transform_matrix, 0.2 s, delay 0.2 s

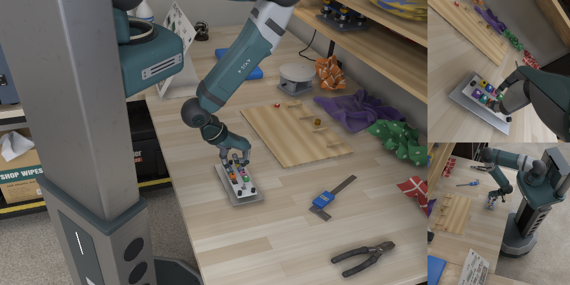R 270 -155 59, -1 -2 -100, 79 -61 0, 9, tips 15 29 124, 15 64 126, 7 43 70. Base. Camera -430 -616 761, 64 49 -59, 62 -79 2
matrix: 0.612 0.791 -0.011 0.270 0.791 -0.612 -0.019 -0.155 -0.022 0.003 -1.000 0.059; gripper: 0.009; thumb: 0.015 0.029 0.124; index: 0.015 0.064 0.126; middle: 0.007 0.043 0.070
base: 0.000 0.000 0.000

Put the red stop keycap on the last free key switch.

matrix: 0.343 0.939 -0.016 0.376 0.938 -0.344 -0.047 -0.129 -0.049 0.001 -0.999 0.067; thumb: 0.015 0.030 0.124; middle: 0.007 0.043 0.073
